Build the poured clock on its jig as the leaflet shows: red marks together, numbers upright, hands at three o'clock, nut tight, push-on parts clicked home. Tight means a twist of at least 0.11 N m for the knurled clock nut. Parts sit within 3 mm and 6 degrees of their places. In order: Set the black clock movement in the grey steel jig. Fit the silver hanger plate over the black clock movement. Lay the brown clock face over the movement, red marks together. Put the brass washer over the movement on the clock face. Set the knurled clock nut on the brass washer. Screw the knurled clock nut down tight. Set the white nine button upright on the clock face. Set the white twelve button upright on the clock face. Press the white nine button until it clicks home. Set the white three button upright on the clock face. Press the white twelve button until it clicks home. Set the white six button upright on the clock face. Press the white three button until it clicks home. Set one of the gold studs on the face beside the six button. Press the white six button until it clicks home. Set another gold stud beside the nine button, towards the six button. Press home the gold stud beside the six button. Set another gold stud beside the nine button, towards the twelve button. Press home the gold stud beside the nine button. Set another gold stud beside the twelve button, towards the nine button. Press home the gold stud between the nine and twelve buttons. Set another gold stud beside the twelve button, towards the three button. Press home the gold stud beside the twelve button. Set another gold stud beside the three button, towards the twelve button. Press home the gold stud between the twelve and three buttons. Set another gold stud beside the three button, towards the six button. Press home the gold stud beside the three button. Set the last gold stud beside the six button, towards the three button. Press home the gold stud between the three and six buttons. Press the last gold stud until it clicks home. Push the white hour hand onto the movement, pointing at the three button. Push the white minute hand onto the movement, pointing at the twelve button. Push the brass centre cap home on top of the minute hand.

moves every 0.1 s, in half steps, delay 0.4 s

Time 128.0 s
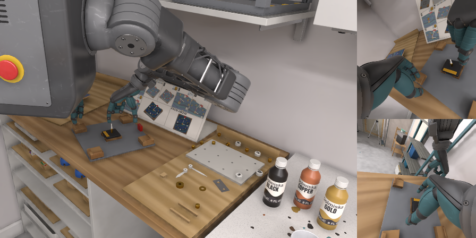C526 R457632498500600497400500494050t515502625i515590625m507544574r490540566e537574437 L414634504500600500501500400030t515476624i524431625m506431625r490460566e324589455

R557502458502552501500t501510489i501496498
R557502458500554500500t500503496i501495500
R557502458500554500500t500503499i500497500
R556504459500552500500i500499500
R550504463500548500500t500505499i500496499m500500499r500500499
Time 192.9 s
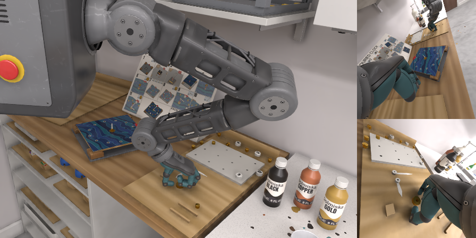C526 R509656438500600500600500505022t516521607i516573608m506544574r490540566e553561406 L392614535500600500402500517000t521456580i517452624m507456574r490460566e313547476

Rt499497500i500495500
Ri501495500
Rt500501499i500499499
Rt501505499i501498498m500500498r500500498
Rt501506499i501498498m500500497r500500497
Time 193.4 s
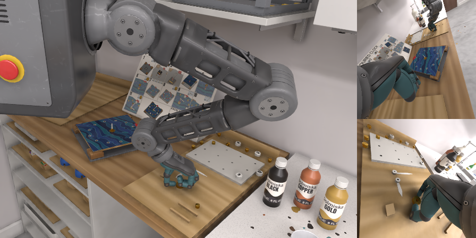C526 R509657438500600500600500505013t517526607i517565608m506544574r490540566e553562406 L392614535500600500402500517000t521456580i517452624m507456574r490460566e313547476

Ri501496499m500500497
Rt500504499i500495499m500500497r500500497
R500498500m500500497r500500497 L503500502
R500490500m500500497 L518496506500498500500
R499478502m500500497r500500497 L539494514
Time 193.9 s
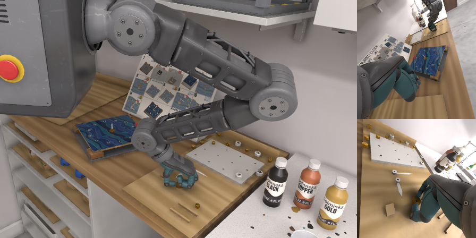C526 R509657438500600500600500505012t517527606i518563607m506544572r490540565e553562406 L392614535500600500402500517000t521456580i517452624m507456574r490460566e313547476

R492464511500494500500 L562500524500496500500
R480456523500486500500m500500497r500501497 L577512530
R466460542500476500500 L586526535502496501500e586514532
R451466558500468500500m500500497r500501498 L588536536503496500500e592518527
R439472572500462500500 L574544531501496498500e587520520
